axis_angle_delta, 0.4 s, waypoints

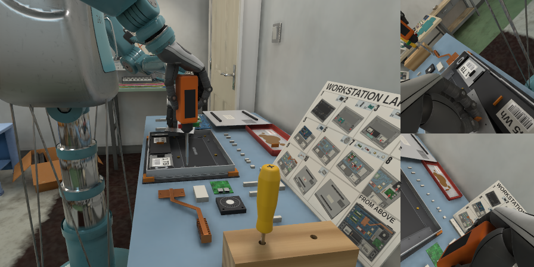R 336 -295 227, 2 0 -100, 97 26 2, 36, tips 15 19 124, 20 70 125, 4 70 125. L 325 29 89, 0 13 -99, 6 99 13, 0, tips 14 -39 124, 26 -49 123, 7 -52 125. Base. Camera 261 -908 348, 16 94 -30, 99 -17 0

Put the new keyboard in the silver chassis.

right position: 0.0 0.0 0.1; gripper: 2.1; thumb: 0.2 2.9 -0.8; index: -0.1 -2.0 -0.6; middle: -0.1 -1.0 -0.4
left position: 1.8 -7.6 0.0; rotation: 0.34 -0.31 -0.89 0.9; gripper: 0.0; thumb: 0.5 -3.9 -2.3; index: -0.6 1.2 -0.6; middle: -0.3 2.1 -1.3
base: 0.0 0.0 0.0
